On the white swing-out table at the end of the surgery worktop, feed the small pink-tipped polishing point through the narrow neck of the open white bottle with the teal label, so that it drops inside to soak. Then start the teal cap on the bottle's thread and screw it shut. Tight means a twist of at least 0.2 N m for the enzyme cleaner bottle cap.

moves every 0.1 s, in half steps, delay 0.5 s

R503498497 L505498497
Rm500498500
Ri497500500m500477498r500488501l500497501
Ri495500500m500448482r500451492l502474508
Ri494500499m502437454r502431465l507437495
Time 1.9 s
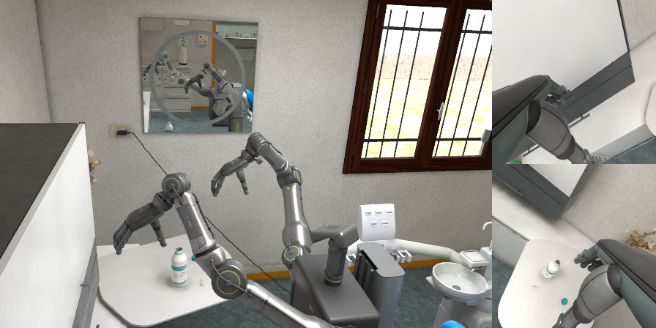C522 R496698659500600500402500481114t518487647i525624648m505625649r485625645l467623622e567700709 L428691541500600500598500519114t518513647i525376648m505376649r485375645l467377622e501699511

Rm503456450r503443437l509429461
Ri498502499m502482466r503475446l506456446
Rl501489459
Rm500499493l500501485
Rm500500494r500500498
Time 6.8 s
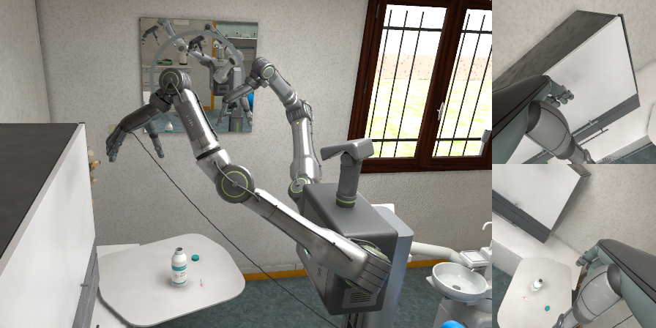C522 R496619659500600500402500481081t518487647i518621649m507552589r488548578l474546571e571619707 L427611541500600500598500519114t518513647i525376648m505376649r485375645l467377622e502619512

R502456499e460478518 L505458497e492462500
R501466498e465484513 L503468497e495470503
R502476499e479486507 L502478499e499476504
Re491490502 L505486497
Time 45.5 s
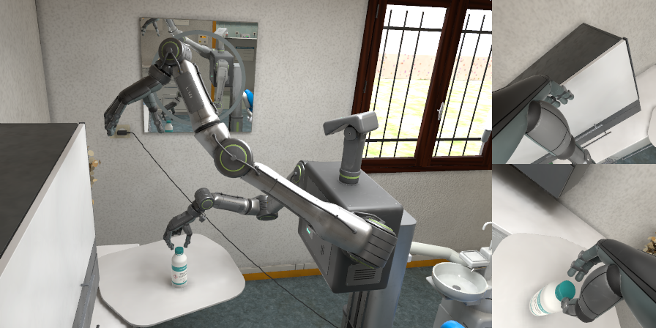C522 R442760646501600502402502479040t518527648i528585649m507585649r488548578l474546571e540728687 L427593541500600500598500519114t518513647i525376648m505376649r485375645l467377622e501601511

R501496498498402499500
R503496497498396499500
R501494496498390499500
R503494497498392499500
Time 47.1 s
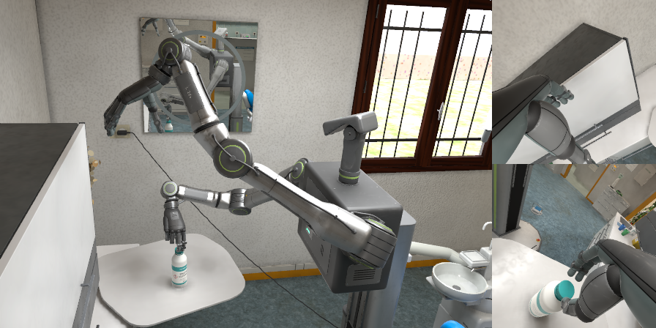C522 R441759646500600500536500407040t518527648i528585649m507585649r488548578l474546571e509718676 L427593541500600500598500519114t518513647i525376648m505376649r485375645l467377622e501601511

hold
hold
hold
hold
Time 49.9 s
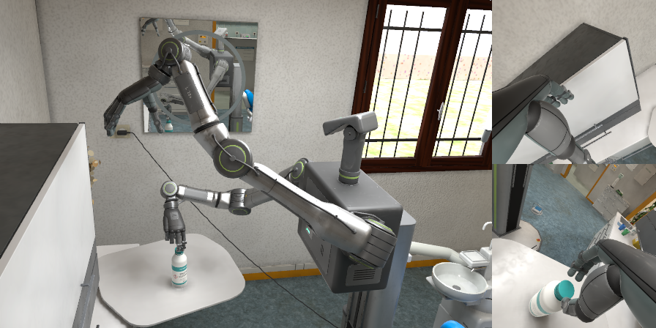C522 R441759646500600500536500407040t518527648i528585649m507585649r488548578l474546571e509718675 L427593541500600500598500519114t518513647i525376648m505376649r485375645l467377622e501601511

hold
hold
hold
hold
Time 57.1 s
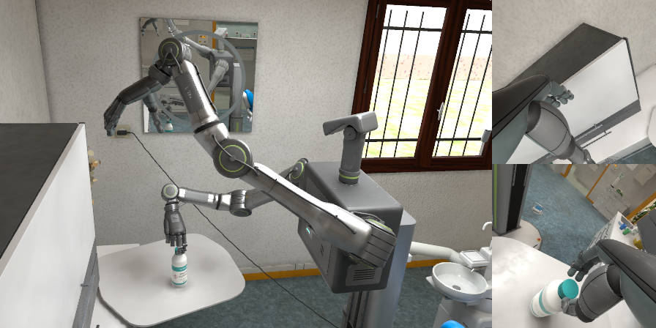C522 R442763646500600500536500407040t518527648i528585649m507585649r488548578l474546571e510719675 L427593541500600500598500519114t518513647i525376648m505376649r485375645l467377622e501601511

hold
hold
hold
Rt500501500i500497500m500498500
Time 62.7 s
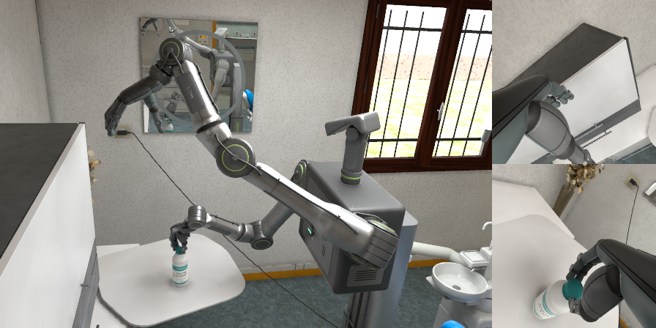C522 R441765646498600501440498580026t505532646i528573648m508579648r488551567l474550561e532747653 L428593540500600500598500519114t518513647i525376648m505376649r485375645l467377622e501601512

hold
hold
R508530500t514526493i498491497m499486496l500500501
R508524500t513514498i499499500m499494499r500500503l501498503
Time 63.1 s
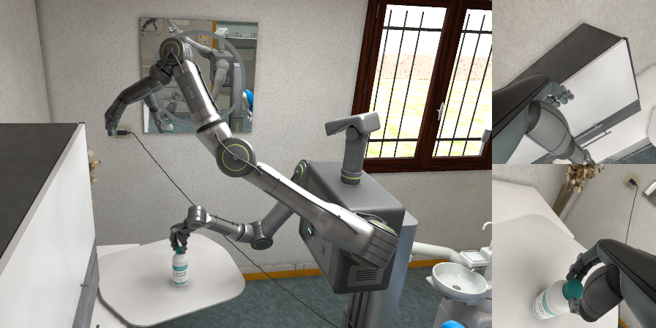C522 R441765646498600501440498580026t505533646i528573648m508580648r488551567l474550561e532747653 L428593540500600500598500519114t518513647i525376648m505376649r485375645l467377622e502601512

R508518500t510500501i500508501m499502501r500498508l501497507
R508510500t509495501i500511501m499505501r500497509l501497508
R506500500t510494502i500510501r500498507 L502500499
R503482497t508495502m500503501r500499504
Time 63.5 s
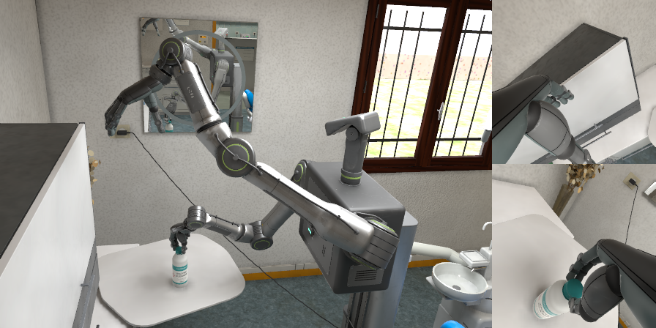C522 R441765646498600501440498580026t505533646i528573648m508580648r488551567l474550561e532747653 L428593540500600500598500519114t518513647i525376648m505376649r485375645l467377622e502601512

R505468497t505498501i500501500m500501500l500500502
R505462497t501500500i500499500
R502458499t498501499
R501460498
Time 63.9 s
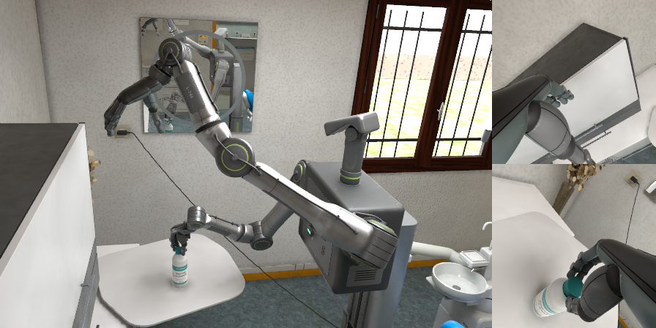C522 R442767646500600500441500581033t513530647i528581649m507582649r488549574l475547567e532747653 L427593541500600500598500519114t518513647i525376648m505376649r485375645l467377622e502601512

R500472500
hold
hold
hold
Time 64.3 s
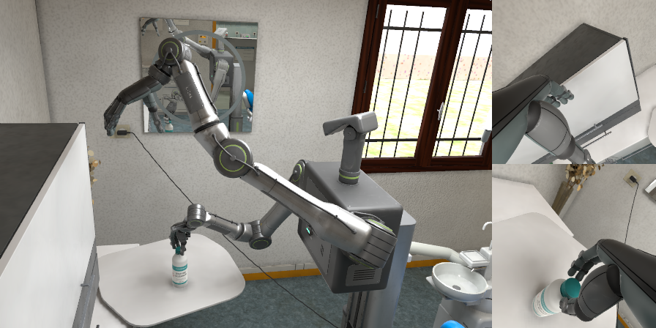C522 R442764646499600500441500581041t520526648i528585649m507585649r488548578l474546571e531746654 L428593540500600500598500519114t518513647i525376648m505376649r485375645l467377622e501601511

hold
hold
hold
R502498499
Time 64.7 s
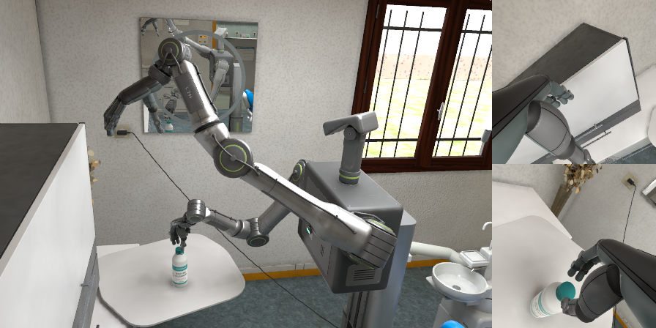C522 R442759646500600500441500581041t518527648i528585649m507585649r488548578l474546571e528744655 L427593541500600500598500519114t518513647i525376648m505376649r485375645l467377622e501601512

hold
hold
hold
hold
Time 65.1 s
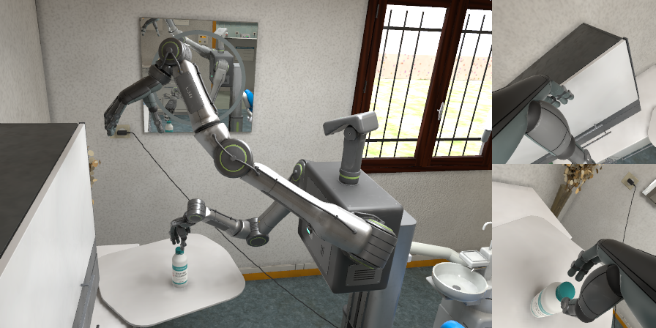C522 R442759646500600500441500581041t518527648i528585649m507585649r488548578l474546571e528744655 L428593540500600500598500519114t518513647i525376648m505376649r485375645l467377622e501601511

hold
hold
hold
hold
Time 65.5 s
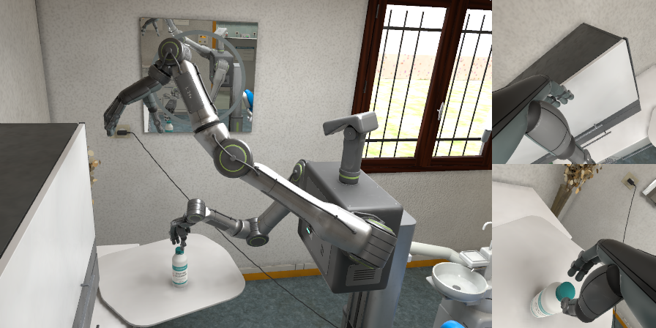C522 R442759646500600500441500581041t518527648i528585649m507585649r488548578l474546571e528744655 L427593541500600500598500519114t518513647i525376648m505376649r485375645l467377622e501601512

hold
hold
hold
hold
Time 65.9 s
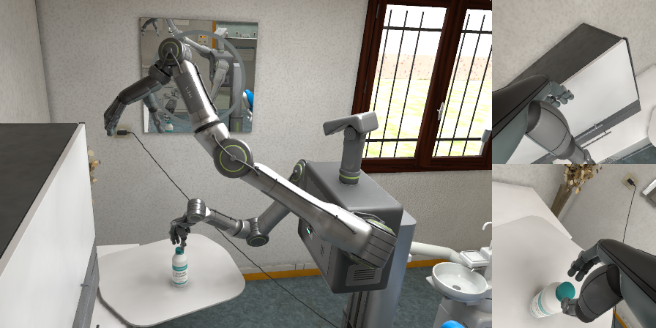C522 R442759646500600500441500581041t518527648i528585649m507585649r488548578l474546571e528744655 L427593541500600500598500519114t518513647i525376648m505376649r485375645l467377622e501601511

hold
hold
hold
hold
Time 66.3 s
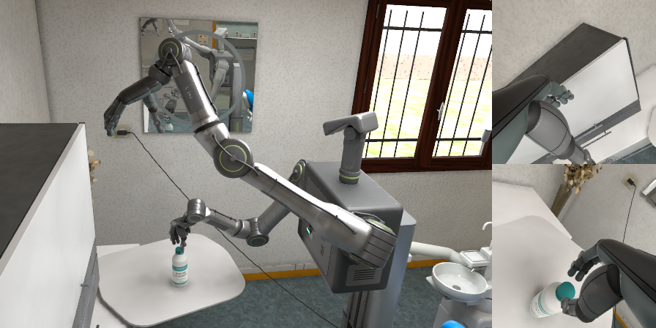C522 R442759646500600500441500581041t518527648i528585649m507585649r488548578l474546571e528744655 L427593541500600500598500519114t518513647i525376648m505376649r485375645l467377622e501601511

hold
hold
hold
hold
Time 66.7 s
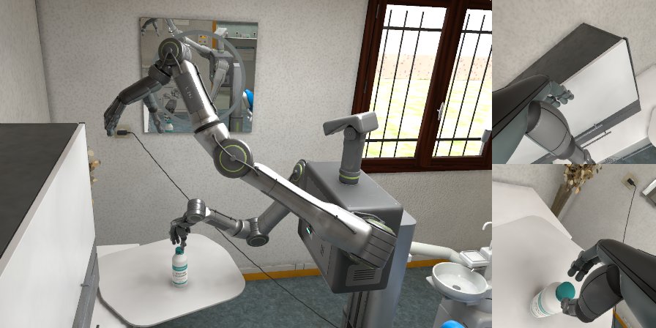C522 R442759646500600500441500581041t518527648i528585649m507585649r488548578l474546571e528744655 L427593541500600500598500519114t518513647i525376648m505376649r485375645l467377622e501601511

hold
hold
hold
hold
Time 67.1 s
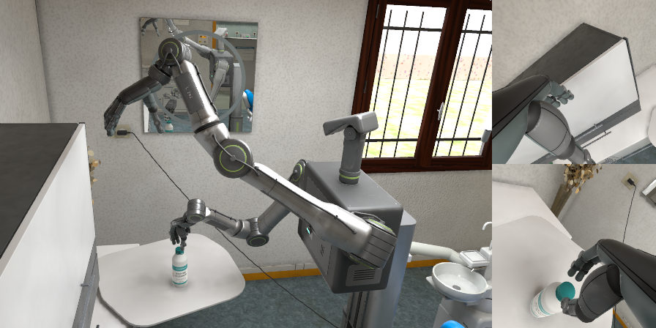C522 R442759646500600500441500581041t518527648i528585649m507585649r488548578l474546571e528744655 L427593541500600500598500519114t518513647i525376648m505376649r485375645l467377622e501601511

hold
hold
hold
hold
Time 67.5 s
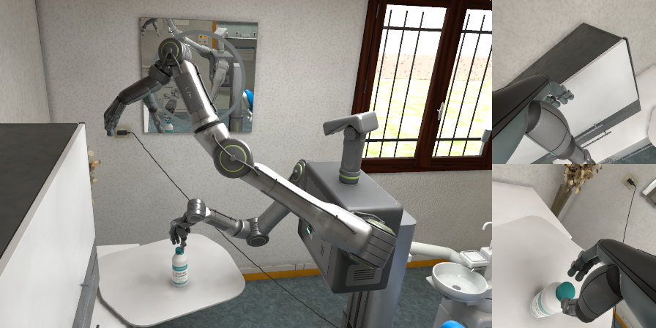C522 R442759646500600500441500581041t518527648i528585649m507585649r488548578l474546571e528744655 L427593541500600500598500519114t518513647i525376648m505376649r485375645l467377622e501601511

hold
hold
hold
hold
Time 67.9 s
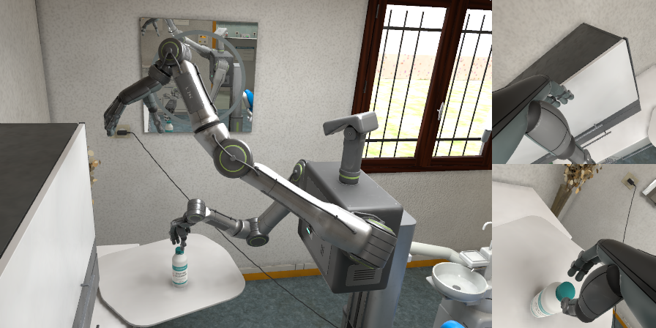C522 R442759646500600500441500581041t518527648i528585649m507585649r488548578l474546571e528744655 L427593541500600500598500519114t518513647i525376648m505376649r485375645l467377622e501601511

hold
hold
hold
hold
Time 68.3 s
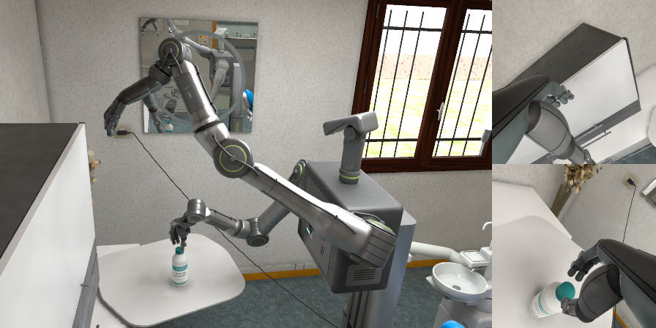C522 R442759646500600500441500581041t518527648i528585649m507585649r488548578l474546571e528744655 L427593541500600500598500519114t518513647i525376648m505376649r485375645l467377622e501601511

hold
hold
hold
hold
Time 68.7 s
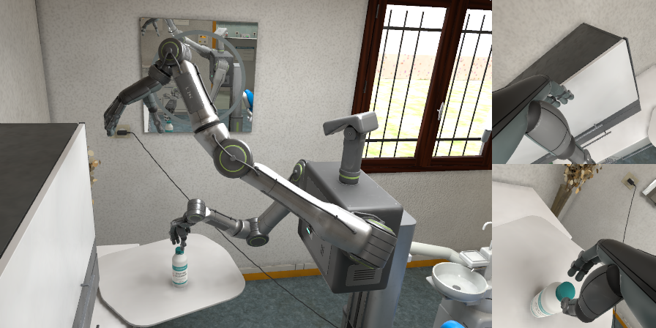C522 R442759646500600500441500581041t518527648i528585649m507585649r488548578l474546571e528744655 L427593541500600500598500519114t518513647i525376648m505376649r485375645l467377622e501601511

hold
hold
hold
hold
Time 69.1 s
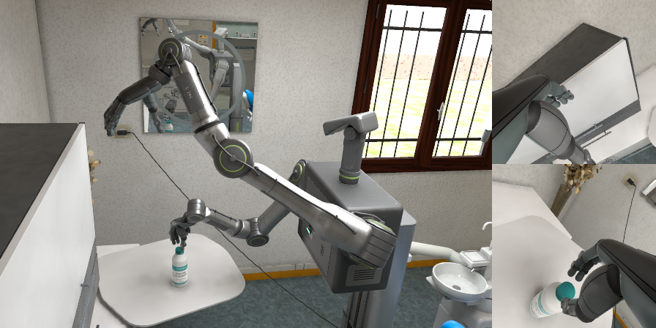C522 R442759646500600500441500581041t518527648i528585649m507585649r488548578l474546571e528744655 L427593541500600500598500519114t518513647i525376648m505376649r485375645l467377622e501601511

hold
hold
hold
hold
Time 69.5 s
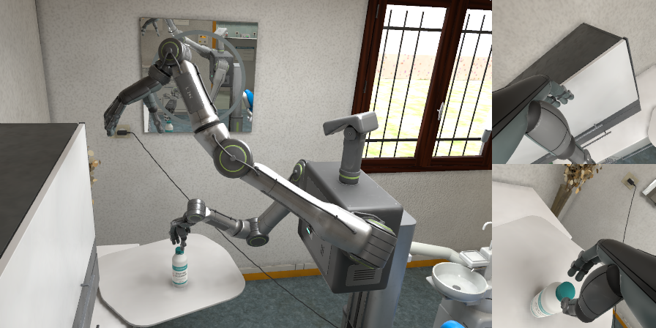C522 R442759646500600500441500581041t518527648i528585649m507585649r488548578l474546571e528744655 L427593541500600500598500519114t518513647i525376648m505376649r485375645l467377622e501601511

hold
hold
hold
hold
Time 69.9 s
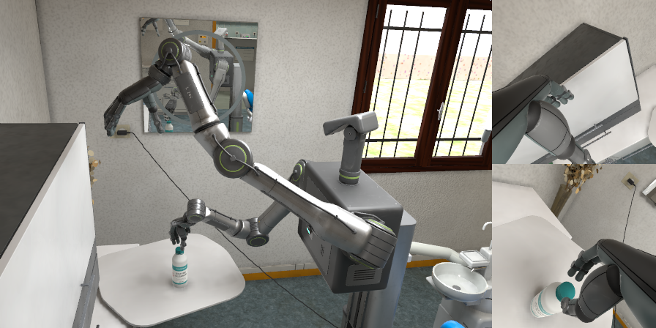C522 R442759646500600500441500581041t518527648i528585649m507585649r488548578l474546571e528744655 L427593541500600500598500519114t518513647i525376648m505376649r485375645l467377622e501601511

hold
hold
hold
hold
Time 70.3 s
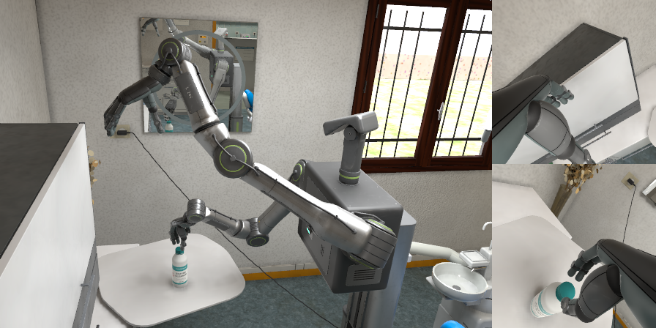C522 R442759646500600500441500581041t518527648i528585649m507585649r488548578l474546571e528744655 L427593541500600500598500519114t518513647i525376648m505376649r485375645l467377622e501601511

hold
hold
hold
hold
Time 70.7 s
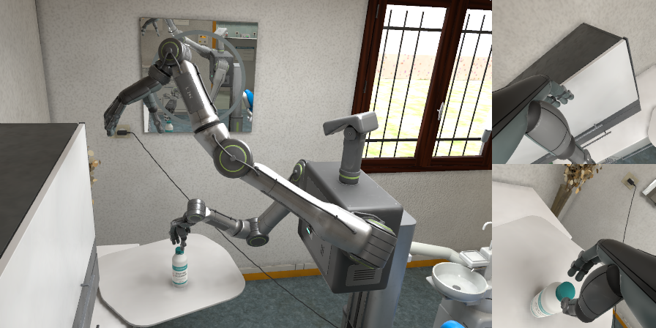C522 R442759646500600500441500581041t518527648i528585649m507585649r488548578l474546571e528744655 L427593541500600500598500519114t518513647i525376648m505376649r485375645l467377622e501601511

hold
hold
hold
hold
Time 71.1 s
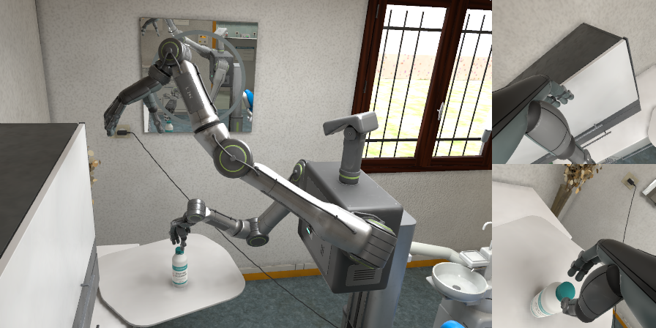C522 R442759646500600500441500581041t518527648i528585649m507585649r488548578l474546571e528744655 L427593541500600500598500519114t518513647i525376648m505376649r485375645l467377622e501601511

hold
hold
hold
hold
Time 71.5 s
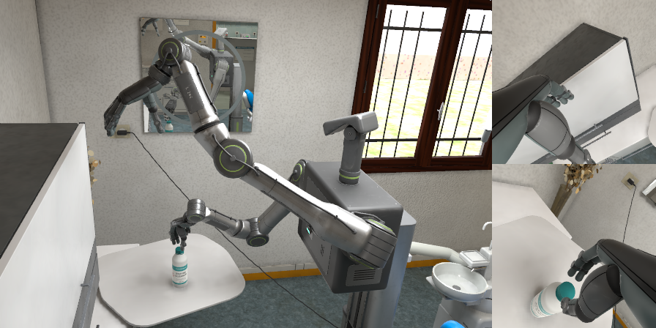C522 R442759646500600500441500581041t518527648i528585649m507585649r488548578l474546571e528744655 L427593541500600500598500519114t518513647i525376648m505376649r485375645l467377622e501601511

hold
hold
hold
hold
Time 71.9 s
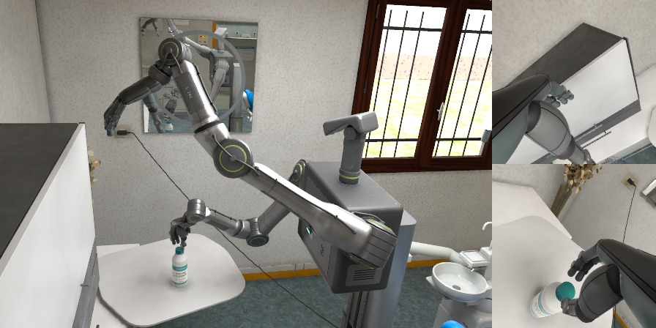C522 R442759646500600500441500581041t518527648i528585649m507585649r488548578l474546571e528744655 L427593541500600500598500519114t518513647i525376648m505376649r485375645l467377622e501601511

R504476499t500498500i500502500m500502500
R510454501500496500500t500494500i500506500m500505500
R529440508500484500500t500491500i500509500m500508500
R554438515500472500500t500490500i500510500m500510500
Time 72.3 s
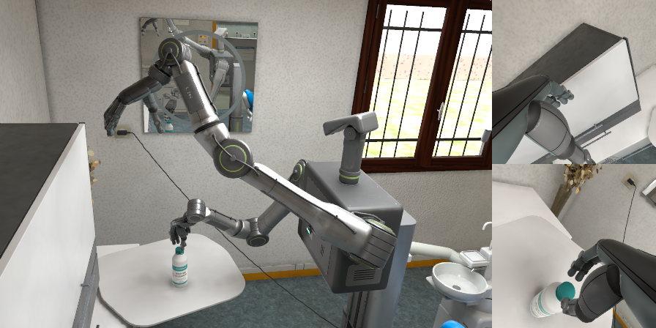C522 R442759646500600500441500581041t518527648i528585649m507585649r488548578l474546571e528744655 L427593541500600500598500519114t518513647i525376648m505376649r485375645l467377622e501601511

R578448519500462500500t500491500i500509500m500509500
R589456522500458500500t500494500m500506500
R592468521501456498500
R588474520501456498500
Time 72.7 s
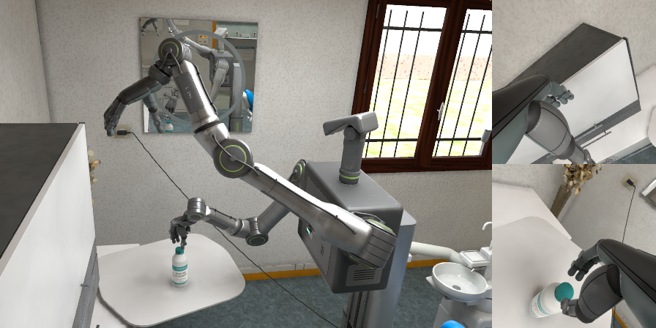C522 R442756646500600500441500581045t518524648i528587649m507587649r488548578l474546571e527743656 L427593541500600500598500519114t518513647i525376648m505376649r485375645l467377622e501601511

R572480515499464498500
R555484511499472498500
R534490505
R518494501
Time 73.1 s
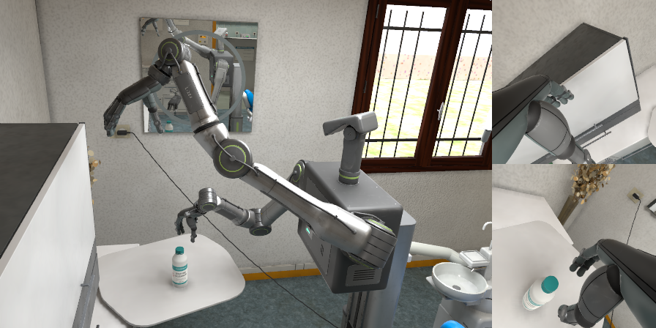C522 R452747649499600500427499569068t518513648i528599649m507599649r488548578l474546571e534738671 L427593541500600500598500519114t518513647i525376648m505376649r485375645l467377622e501601511

R509496498498496499500
hold
hold
hold
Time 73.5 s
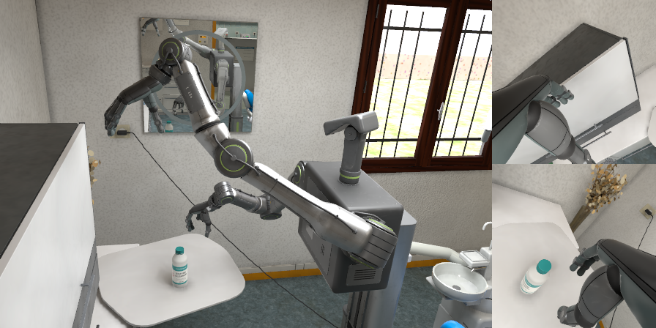C522 R464744652499600501415499552069t518512648i528600649m507599649r488548578l474546571e545728689 L428593541500600500598500519114t518513647i525376648m505376649r485375645l467377622e501601511

hold
hold
hold
hold
